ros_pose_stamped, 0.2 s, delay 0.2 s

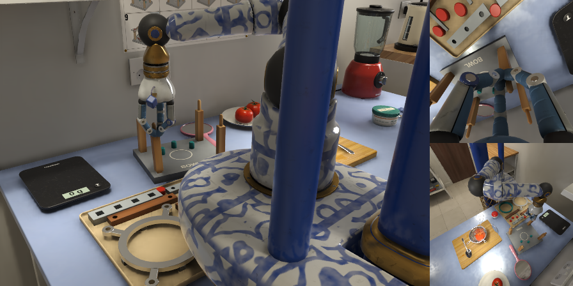R 484 -8 136, 4 -1 -100, 94 34 3, 0, tips 0 -2 143, 4 8 145, -9 2 144. Base. Camera -299 485 526, 69 -60 -42, -65 -76 1
pose: {position: {x: 0.4837, y: -0.0076, z: 0.1362}, orientation: {x: 0.575, y: 0.818, z: 0.008, w: 0.019}}
gripper: {position: 0.0000}
thumb: {thumb_x: 0.0000, thumb_y: -0.0016, thumb_z: 0.1433}
index: {index_x: 0.0036, index_y: 0.0075, index_z: 0.1446}
middle: {middle_x: -0.0091, middle_y: 0.0018, middle_z: 0.1442}
base: {forward: 0.0000, left: 0.0000, turn_left: 0.000}

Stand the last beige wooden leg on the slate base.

pose: {position: {x: 0.4837, y: -0.0075, z: 0.1350}, orientation: {x: 0.575, y: 0.818, z: 0.008, w: 0.018}}
thumb: {thumb_x: 0.0000, thumb_y: -0.0044, thumb_z: 0.1462}
index: {index_x: 0.0033, index_y: 0.0016, index_z: 0.1469}
middle: {middle_x: -0.0048, middle_y: 0.0030, middle_z: 0.1468}
base: {forward: -0.0002, left: -0.0001, turn_left: 0.000}
